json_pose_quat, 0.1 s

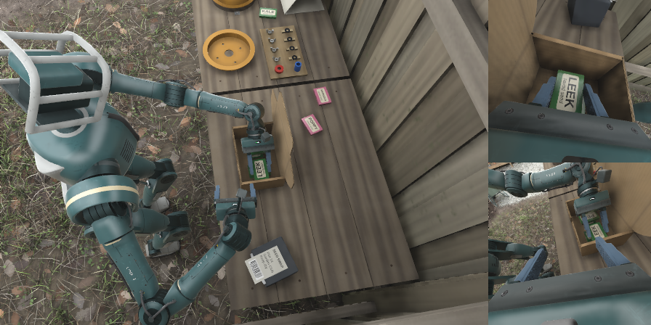R 405 -248 171, 22 79 -57, 96 -26 1, 95. L 527 -165 45, -14 -77 -62, -99 17 1, 53. Base. Camera 319 -582 1171, 13 38 -92, 95 -32 0
{"right": {"position": [0.405, -0.248, 0.171], "rotation": [0.280, -0.703, -0.538, -0.371], "gripper": 0.095}, "left": {"position": [0.527, -0.165, 0.045], "rotation": [0.334, 0.583, -0.687, 0.276], "gripper": 0.053}, "base": [0.000, 0.000, 0.000]}

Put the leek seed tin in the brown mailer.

{"left": {"position": [0.527, -0.165, 0.032], "rotation": [0.333, 0.584, -0.687, 0.277], "gripper": 0.045}}
